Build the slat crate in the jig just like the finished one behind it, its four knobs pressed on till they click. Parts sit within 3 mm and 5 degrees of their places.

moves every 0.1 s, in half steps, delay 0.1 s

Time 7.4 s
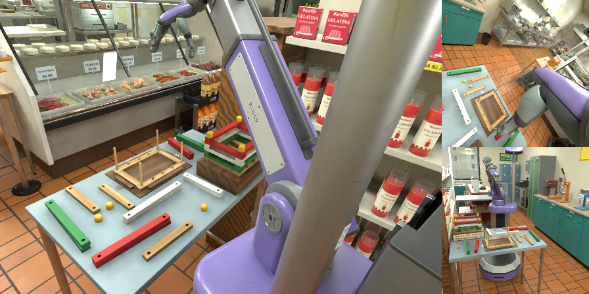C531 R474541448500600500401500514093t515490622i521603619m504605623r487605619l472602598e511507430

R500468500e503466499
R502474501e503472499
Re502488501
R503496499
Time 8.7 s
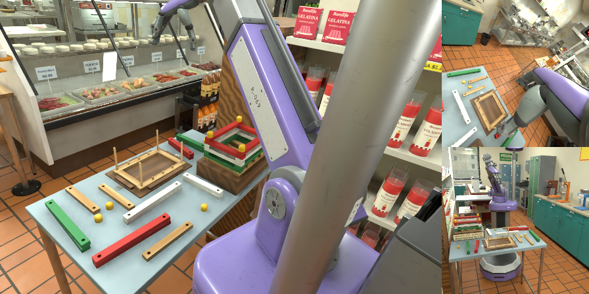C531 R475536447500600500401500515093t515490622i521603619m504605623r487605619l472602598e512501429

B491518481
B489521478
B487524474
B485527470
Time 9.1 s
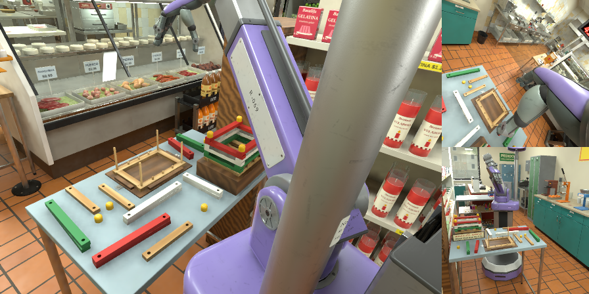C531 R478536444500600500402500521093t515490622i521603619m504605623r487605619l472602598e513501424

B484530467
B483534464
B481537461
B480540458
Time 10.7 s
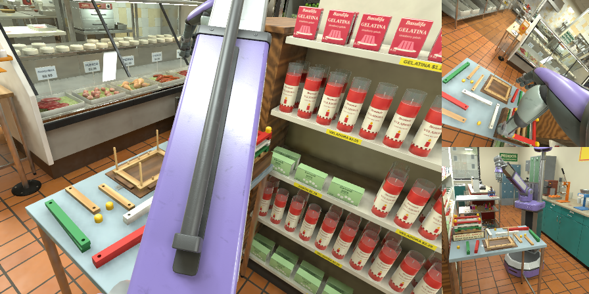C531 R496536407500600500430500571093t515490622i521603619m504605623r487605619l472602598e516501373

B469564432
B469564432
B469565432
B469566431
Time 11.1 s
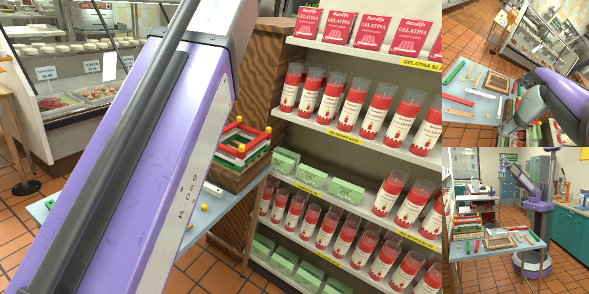C531 R498536393500600500445500583093t515490622i521603619m504605623r487605619l472602598e510501356

B468566430
B468566430
B468565432
B469565431
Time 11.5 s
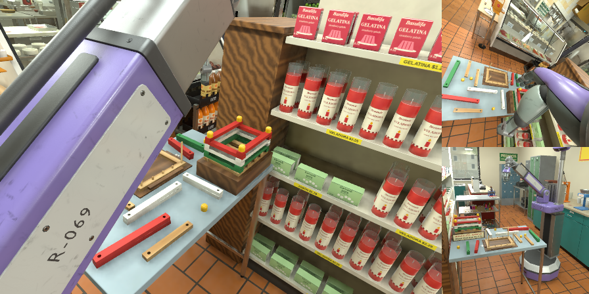C531 R496536379500600500463500593093t515490622i521603619m504605623r487605619l472602598e501501340

B469564432
B470562434
B470562435
B470561436
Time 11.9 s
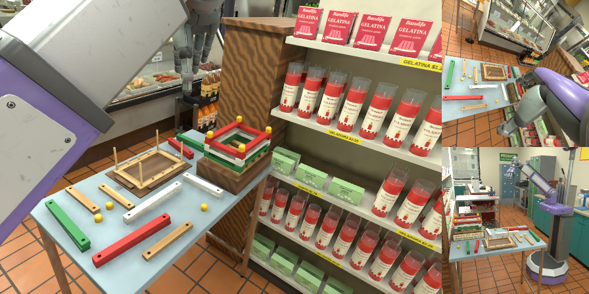C531 R492536366500600500481500598093t515490622i521603619m504605623r487605619l472602598e489501326

B471559438
B472557439
B473555442
B474554443
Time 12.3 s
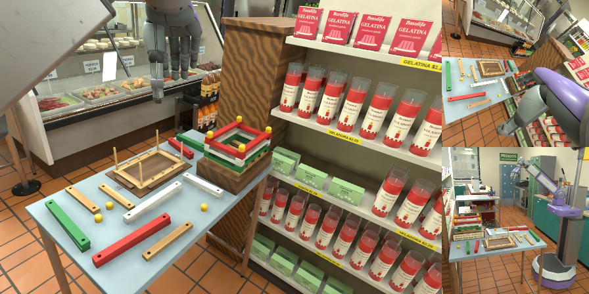C531 R485536355500600500499500600093t515490622i521603619m504605623r487605619l472602598e475501316

B475551445
B476548449
B476546451
B478543454
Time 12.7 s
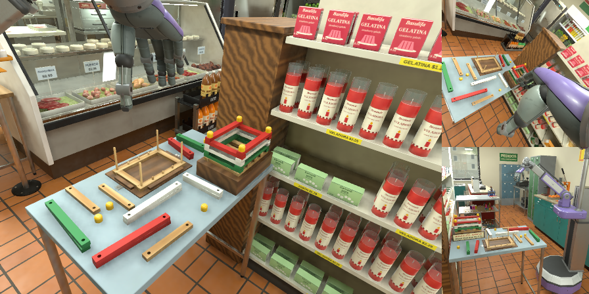C531 R479536346500600500515500599093t515490622i521603619m504605623r487605619l472602598e462501309

B479541456
B481538459
B482535462
B483532465
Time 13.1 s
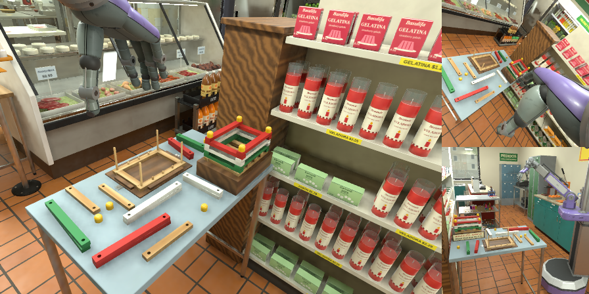C531 R472536340500600500527500596093t515490622i521603619m504605623r487605619l472602598e451501305

B484529469
B486526473
B488522477
B490518480
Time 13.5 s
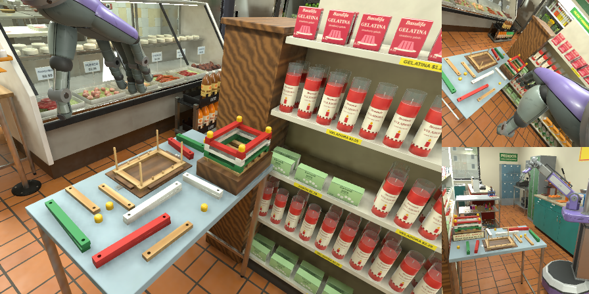C531 R467536336500600500535500594093t515490622i521603619m504605623r487605619l472602598e442501303

B492515483
B494512487
B495509490
B497506494
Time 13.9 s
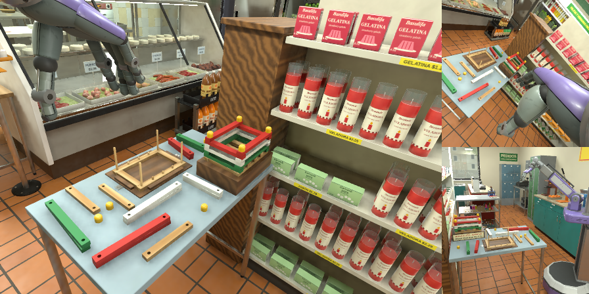C531 R465536334500600500539500592093t515490622i521603619m504605623r487605619l472602598e438501303

hold
B499503498
B498507496
B496513493
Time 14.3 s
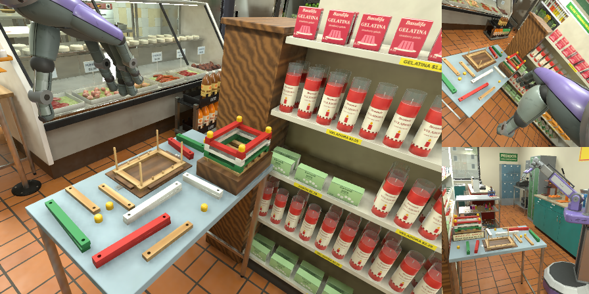C531 R464536334500600500540500592093t515490622i521603619m504605623r487605619l472602598e437501303

B495519491
B494523488
B493528485
B491532482
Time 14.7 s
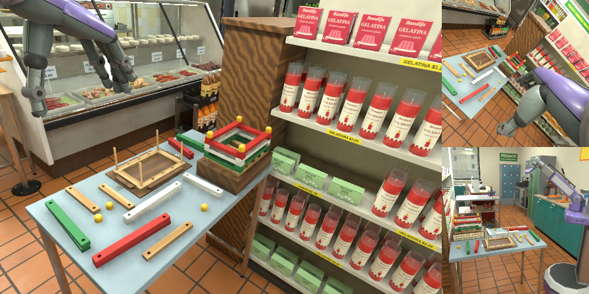C531 R461536337500600500543500590093t515490622i521603619m504605623r487605619l472602598e433501306

B490537479
B489542477
B488546475
B487550474
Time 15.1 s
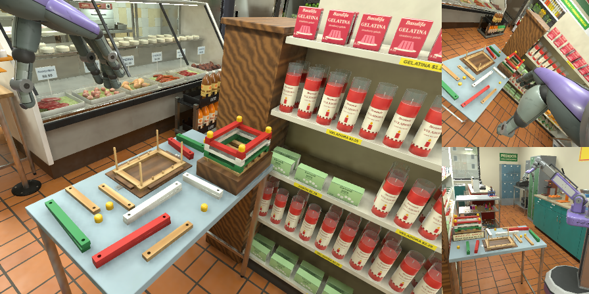C531 R454536342500600500548500588093t515490622i521603619m504605623r487605619l472602598e426501312

B486553472
B486556470
B485560467
B484563466
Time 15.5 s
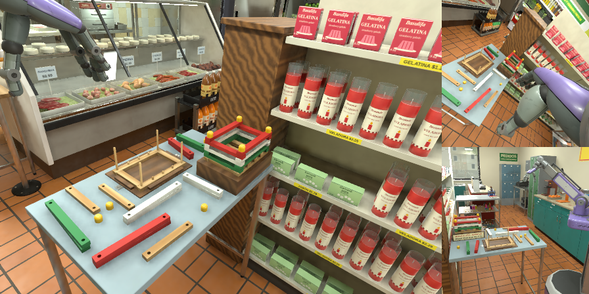C531 R446536350500600500556500583093t515490622i521603619m504605623r487605619l472602598e415501323

B484565465
B484567464
B483569463
B482570462
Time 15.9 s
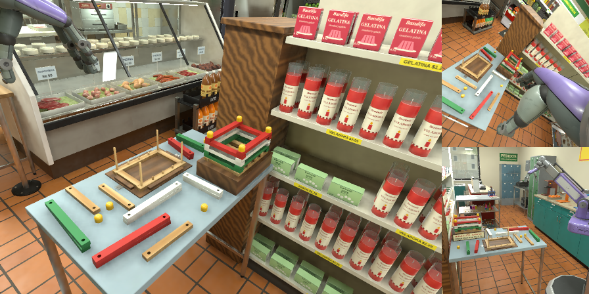C531 R437536361500600500564500577093t515490622i521603619m504605623r487605619l472602598e404501337

B482571462
B482571461
B482571461
B483571462
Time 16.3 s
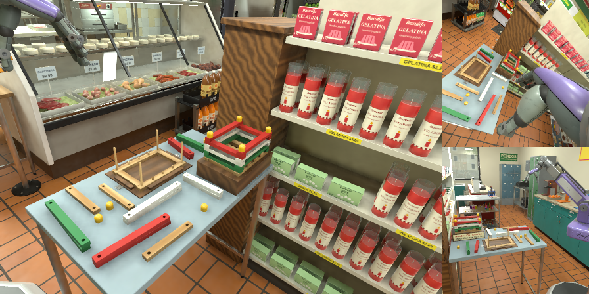C531 R428536374500600500572500569093t515490622i521603619m504605623r487605619l472602598e393501354

B483572462
B483571462
B482569463
B483567464
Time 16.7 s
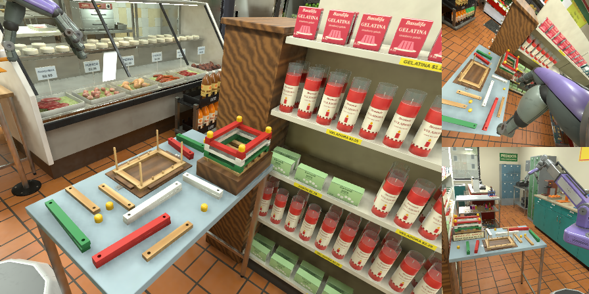C531 R422536388500600500579500561093t515490622i521603619m504605623r487605619l472602598e384501371

B484564465
B485562466
B485560468
B485557469
